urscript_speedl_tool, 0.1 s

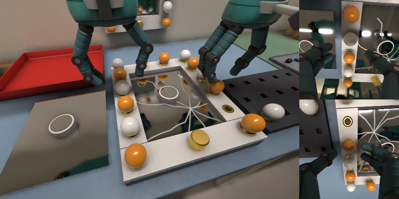R 156 150 229, -1 100 0, -96 -1 -27, 45, tips 0 -32 145, 12 31 146, -12 31 147. L -61 142 211, 0 100 0, 97 0 26, 64, tips 0 41 146, 12 -40 147, -12 -40 147. Base. Head -9 46. Camera 243, 0 72 70, 100 0 0

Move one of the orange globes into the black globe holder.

speedl(in_tool([-0.005, -0.012, 0.091, 0.00, 0.00, 0.00]), a=5) # right
rq_move(169) # right
set_thumb([0.000, 0.016, 0.001]) # right
set_index([0.000, -0.031, 0.001]) # right
set_middle([0.000, -0.035, 0.001]) # right
speedl(in_tool([0.000, 0.000, 0.000, 0.00, 0.00, 0.00]), a=5) # left
rq_move(125) # left
set_thumb([0.000, 0.000, 0.000]) # left
set_index([0.000, 0.000, 0.000]) # left
set_middle([0.000, 0.000, 0.000]) # left
set_base([0.000, 0.000, 0.00])
set_head([0.00, 0.00])
